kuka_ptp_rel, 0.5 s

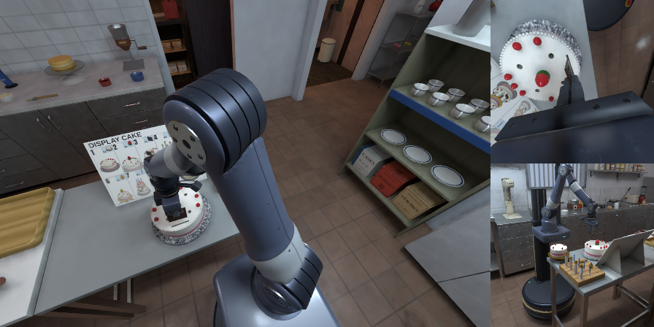R joints -32 31 100 11 49 -65, 375 238 174, -8 12 -99, -100 -1 8, 3. Torso joints 537. Base. Camera 12 126 779, 60 -24 -76, -37 -93 0

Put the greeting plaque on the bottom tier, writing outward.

PTP_REL {A1 -0.13, A2 1.25, A3 0.26, A4 0.52, A5 -1.43, A6 -0.54}
GRIP(0.0)
